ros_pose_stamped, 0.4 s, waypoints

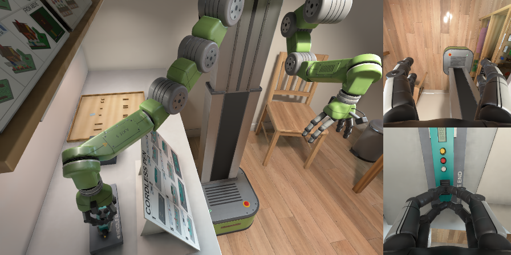R 424 -630 78, 0 0 -100, -13 99 0, 4, tips 19 -12 146, 18 8 147, -18 6 147, -18 -6 147. L 348 172 239, 0 0 -100, 0 -100 0, 126, tips 18 74 147, 18 -74 147, -18 -74 147, -18 74 147. Base. Camera 818 -469 734, -75 20 -63, 22 97 5
right_pose: {position: {x: 0.4243, y: -0.6302, z: 0.0776}, orientation: {x: 0.063, y: -0.998, z: 0.001, w: 0.000}}
right_gripper: {position: 0.0041}
right_thumb: {thumb_x: 0.0186, thumb_y: -0.0119, thumb_z: 0.1464}
right_index: {index_x: 0.0184, index_y: 0.0082, index_z: 0.1466}
right_middle: {middle_x: -0.0184, middle_y: 0.0060, middle_z: 0.1466}
right_ring: {ring_x: -0.0184, ring_y: -0.0057, ring_z: 0.1466}
left_pose: {position: {x: 0.3482, y: 0.1717, z: 0.2389}, orientation: {x: -1.000, y: 0.000, z: 0.001, w: 0.000}}
left_gripper: {position: 0.1261}
left_thumb: {thumb_x: 0.0184, thumb_y: 0.0740, thumb_z: 0.1466}
left_index: {index_x: 0.0184, index_y: -0.0741, index_z: 0.1465}
left_middle: {middle_x: -0.0184, middle_y: -0.0741, middle_z: 0.1465}
left_ring: {ring_x: -0.0184, ring_y: 0.0741, ring_z: 0.1465}
base: {forward: 0.0000, left: 0.0000, turn_left: 0.000}

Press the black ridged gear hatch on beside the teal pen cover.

right_pose: {position: {x: 0.4236, y: -0.6308, z: 0.0763}, orientation: {x: 0.065, y: -0.998, z: 0.000, w: -0.002}}
right_gripper: {position: 0.0000}
right_thumb: {thumb_x: 0.0186, thumb_y: -0.0066, thumb_z: 0.1445}
right_index: {index_x: 0.0184, index_y: 0.0000, index_z: 0.1431}
right_middle: {middle_x: -0.0184, middle_y: -0.0026, middle_z: 0.1430}
right_ring: {ring_x: -0.0184, ring_y: 0.0029, ring_z: 0.1430}
left_pose: {position: {x: 0.3480, y: 0.1717, z: 0.2390}, orientation: {x: -1.000, y: 0.000, z: 0.000, w: 0.000}}
base: {forward: -0.0001, left: 0.0000, turn_left: 0.000}
